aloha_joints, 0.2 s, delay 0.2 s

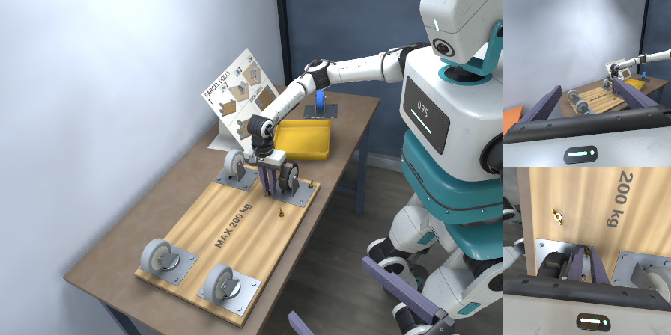R joints 71 40 -81 86 -104 85 -11, 512 -229 48, 0 1 -100, 83 -56 0, 17. L joints 10 71 21 81 -34 83 -62, 461 406 427, 46 -89 -7, -89 -46 3, 128. Torso joints 330. Base. Camera 536 686 919, 2 -77 -64, -98 10 -15
[0.178, 1.233, 0.360, 1.408, -0.602, 1.442, -1.077, 1.00, 1.240, 0.704, -1.420, 1.494, -1.812, 1.483, -0.190, 0.13, 0.330, 0.000, 0.000, 0.000]

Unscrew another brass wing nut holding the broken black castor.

[0.178, 1.234, 0.359, 1.408, -0.602, 1.442, -1.077, 1.00, 1.240, 0.704, -1.420, 1.495, -1.813, 1.483, -0.190, 0.00, 0.330, 0.000, 0.000, 0.000]
